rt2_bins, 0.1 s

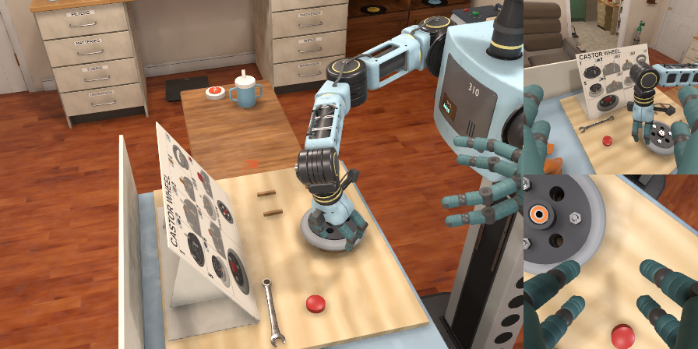R 417 105 125, -28 -9 -96, -56 83 9, 50, tips 19 -34 130, 19 33 131, -19 32 131, -19 -33 131. L 334 346 445, 78 -56 -28, -55 -83 11, 112, tips 19 66 131, 19 -66 131, -19 -66 131, -19 66 131. Base. Camera 721 883 942, -14 -78 -62, -98 21 -4

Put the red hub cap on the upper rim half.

0 131 132 128 124 130 97 126 128 128 128 128 128 128 128 128 128 128 128 128 128 128 128 128 128 128 0 128 128 128 128 128 128 128 128 128 128 128 128 128 128 128
